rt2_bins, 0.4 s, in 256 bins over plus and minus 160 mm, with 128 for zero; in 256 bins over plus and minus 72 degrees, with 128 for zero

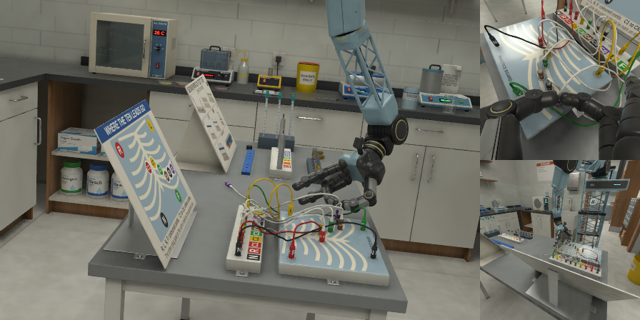R 440 -213 861, 57 53 -63, 68 -73 0, 1, tips 0 -15 157, 30 112 167, 0 10 158, -30 115 165. Camera 908 1138 1298, -15 -96 -24, -99 13 9

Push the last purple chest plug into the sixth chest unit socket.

0 120 121 149 128 128 128 226 128 125 129 128 132 124 128 131 128 128 128 128
